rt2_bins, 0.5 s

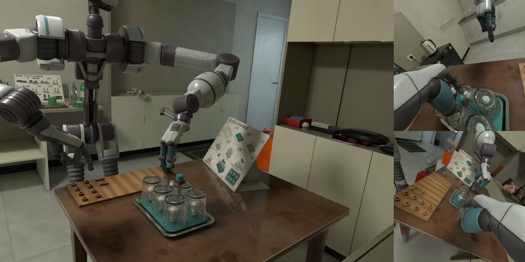R 568 -212 194, 0 -1 -100, -1 100 -1, 0, tips 44 96 117, 40 136 150, 7 50 80. L 593 140 178, 3 -5 -100, -72 69 -5, 5, tips 13 -41 153, 32 -78 155, 9 -55 87. Base. Camera 1494 -330 572, -81 53 -24, 53 85 7

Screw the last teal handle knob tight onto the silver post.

0 128 128 128 128 128 128 255 128 128 128 128 128 128 128 128 128 128 128 128 128 128 128 255 120 132 129 135 123 130 128 128 128 128 128 128
